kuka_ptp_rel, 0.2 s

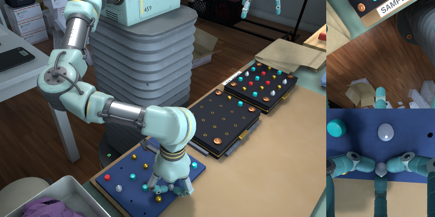R joints 60 50 -67 81 -142 105 109, 530 -370 34, 0 0 -100, 41 91 0, 18, tips 0 -17 133, 15 9 133, -14 8 133. L joints 105 65 -80 131 -116 130 -68, 343 295 305, 0 0 -100, 0 -100 0, 142, tips 0 82 147, 71 -41 147, -71 -41 147. Torso joints 332. Base. Camera 796 -679 661, -53 55 -64, 72 70 1

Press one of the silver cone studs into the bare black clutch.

R: PTP_REL {A1 -0.16, A2 -0.05, A3 0.02, A4 -0.05, A5 -0.01, A6 -0.17, A7 0.08}
R: GRIP(9.0)
R: SET_thumb({thumb_x 0.0, thumb_y 3.6, thumb_z -0.2})
R: SET_index({index_x -2.8, index_y -2.5, index_z 0.1})
R: SET_middle({middle_x 3.6, middle_y -2.2, middle_z 0.2})
